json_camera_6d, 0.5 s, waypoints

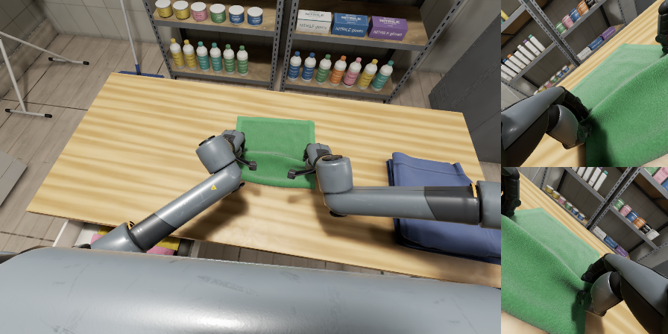R 182 -1 748, 0 42 91, 12 -90 42, 6, tips 19 41 120, 25 62 123, 6 65 123, -14 62 121. L -42 -39 765, 2 43 90, -19 89 -41, 6, tips 18 -41 120, 25 -62 123, 6 -65 123, -14 -63 121. Base. Head 5 62. Camera 1482, 0 -47 -88
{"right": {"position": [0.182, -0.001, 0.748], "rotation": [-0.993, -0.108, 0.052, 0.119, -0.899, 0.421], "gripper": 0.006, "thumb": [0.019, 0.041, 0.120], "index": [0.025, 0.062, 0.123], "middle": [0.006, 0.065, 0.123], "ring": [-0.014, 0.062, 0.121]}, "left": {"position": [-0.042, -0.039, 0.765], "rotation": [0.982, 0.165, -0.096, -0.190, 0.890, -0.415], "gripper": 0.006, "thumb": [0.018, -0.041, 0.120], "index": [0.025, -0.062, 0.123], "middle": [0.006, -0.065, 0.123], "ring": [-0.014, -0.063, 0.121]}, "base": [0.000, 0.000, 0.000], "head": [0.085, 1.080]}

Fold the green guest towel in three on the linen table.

{"right": {"position": [0.180, 0.004, 0.745], "rotation": [-0.993, -0.107, 0.052, 0.119, -0.899, 0.421], "gripper": 0.000, "thumb": [0.020, 0.059, 0.112], "index": [0.024, 0.047, 0.119], "middle": [0.006, 0.056, 0.121], "ring": [-0.014, 0.057, 0.121]}, "left": {"position": [-0.042, -0.033, 0.764], "rotation": [0.982, 0.165, -0.096, -0.190, 0.889, -0.416], "gripper": 0.000, "thumb": [0.020, -0.058, 0.113], "index": [0.024, -0.046, 0.118], "middle": [0.006, -0.055, 0.121], "ring": [-0.014, -0.058, 0.121]}, "base": [0.000, 0.000, 0.000], "head": [0.083, 1.079]}
